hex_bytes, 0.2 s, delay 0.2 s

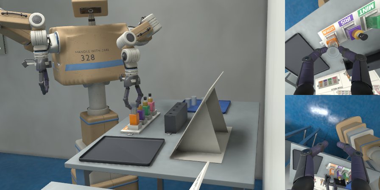R -458 286 1503, 0 100 0, -4 0 100, 23, tips 0 -20 146, 0 20 146. L -61 385 1526, 0 100 0, 70 0 71, 25, tips 0 22 145, 0 -19 145. Base. Camera 1357, -1 21 98, 100 5 0

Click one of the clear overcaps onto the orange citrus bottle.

800800800800800800D178008008008008008008058007F2800800800AE680084A8028007A3803800800800
